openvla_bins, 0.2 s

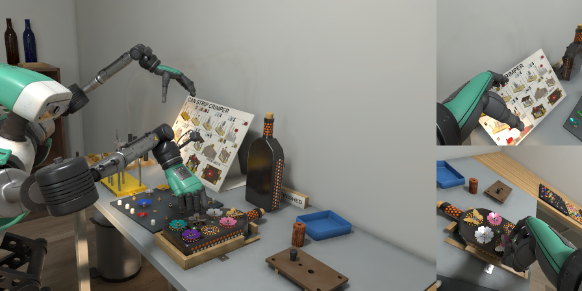R -60 178 1014, 10 91 40, 62 25 -74, 10, tips 17 29 106, 18 63 108, 7 44 71, -10 40 63, -21 40 57. L -150 -187 1448, 24 97 6, -93 25 -28, 96, tips 15 12 123, 21 -106 124, 4 -106 125, -13 -107 122, -28 -104 102. Base. Camera 555, 4 -95 -30

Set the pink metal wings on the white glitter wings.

128 132 129 128 134 130 21 128 128 128 128 128 128 128 128 128 128 128 128 128 128 128 128 128 128 128 128 128 255 128 128 128 128 128 128 128 128 128 128 128 128 128 128 128 128 128 128
